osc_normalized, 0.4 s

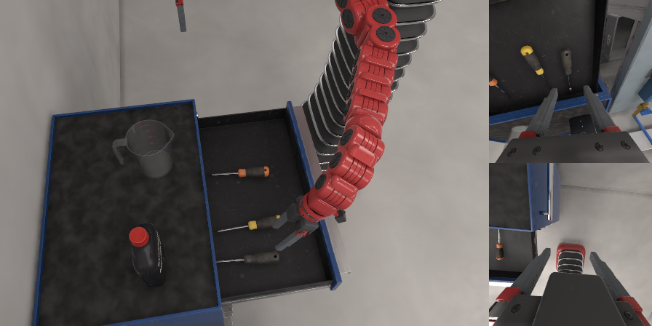R 592 52 319, 0 0 -100, 0 -100 0, 80. L 415 743 175, 47 5 -88, 8 99 10, 52. Camera 586 1093 1177, -10 -50 -86, -99 16 2

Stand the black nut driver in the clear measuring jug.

[-0.002, 0.001, -0.228, 0.000, 0.000, 0.000, -1.00, -0.004, 0.000, -0.232, 0.000, 0.000, 0.000, -0.30]
